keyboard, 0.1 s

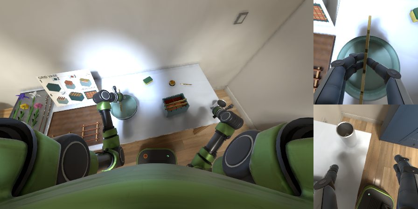R 446 692 285, 49 85 19, 49 -9 -86, 126, tips 0 -75 146, 12 74 147, -12 74 147. L -296 724 438, -19 90 40, 96 8 27, 1, tips 0 9 145, 12 -10 146, -12 -9 146. Base. Camera 909, 0 88 48, 100 0 0

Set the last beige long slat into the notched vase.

L> d23 w5 e4 x1
